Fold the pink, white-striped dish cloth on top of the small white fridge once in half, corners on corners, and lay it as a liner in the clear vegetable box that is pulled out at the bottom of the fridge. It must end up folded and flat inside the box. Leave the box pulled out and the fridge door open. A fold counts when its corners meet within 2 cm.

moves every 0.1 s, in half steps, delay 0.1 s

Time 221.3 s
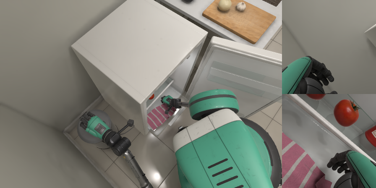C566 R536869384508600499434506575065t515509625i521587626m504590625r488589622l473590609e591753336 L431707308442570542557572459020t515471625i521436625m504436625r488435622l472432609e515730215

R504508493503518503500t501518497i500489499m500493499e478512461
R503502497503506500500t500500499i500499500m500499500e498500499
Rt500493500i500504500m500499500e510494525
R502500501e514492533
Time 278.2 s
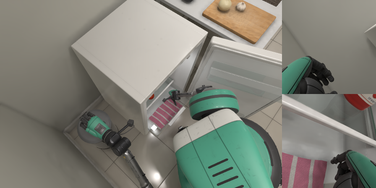C566 R552874399521596480472525593070t515489623i515604624m506544574r490540566l479539560e582748355 L431707308442570542557572459020t515471625i521436625m504436625r488435622l472432609e516730215

R505516504
hold
hold
hold
R501508498
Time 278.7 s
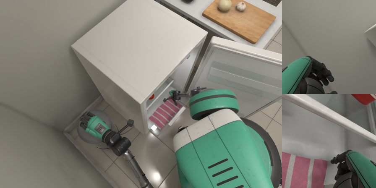C566 R553877399521596481471525592070t515489623i515605624m506544574r490540566l479539560e575750353 L431707308442570542557572459020t515471625i521436625m504436625r488435622l472432609e516730215

R500516497
R497514492
R495508488
R496504483
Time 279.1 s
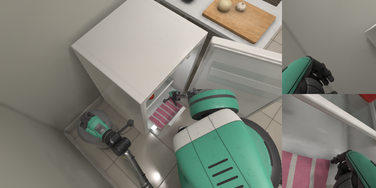C566 R552879398521596481471525592070t515489623i515605624m506544574r490540566l479539560e568752351 L431708308442570542557572459020t515471625i521436625m504436625r488435622l472432609e516730215

R494502482
R494500479
R493500478
R496500480
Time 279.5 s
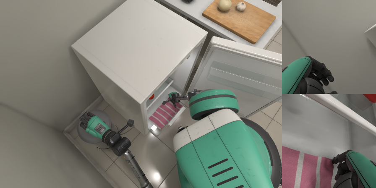C566 R551880395522596481471525593070t515489623i515605624m506544574r490540566l479539560e571752350 L431707308442570542557572459020t515471625i521436625m504436625r488435622l472432609e516730215

R494498482
hold
hold
R500500500
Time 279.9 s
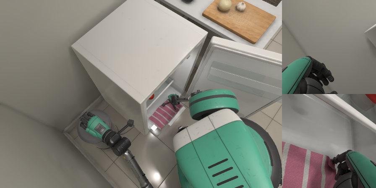C566 R550880391522596481471525593070t515489623i515605624m506544574r490540566l479539560e575752349 L431707308442570542557572459020t515471625i521436625m504436625r488435622l472432609e516730215

hold
hold
R500502500
R500504500
R498504499
